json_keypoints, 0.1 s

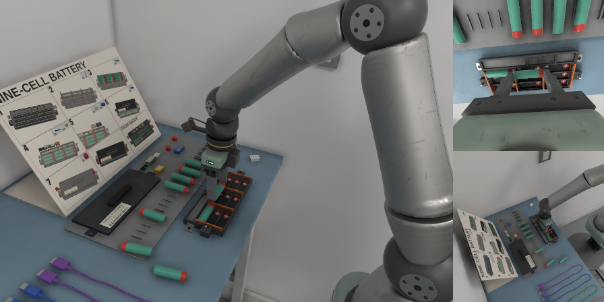R 457 -166 846, 0 0 -100, 0 -100 0, 64. Camera 229 459 1379, 27 -80 -54, -93 -37 8
{"arm": {"points": [457.1, -166.0, 965.5, 456.8, -124.0, 845.6, 456.8, -207.9, 845.5]}}

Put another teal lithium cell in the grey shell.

{"arm": {"points": [456.8, -166.0, 961.5, 456.7, -128.6, 841.5, 456.7, -203.4, 841.5]}}
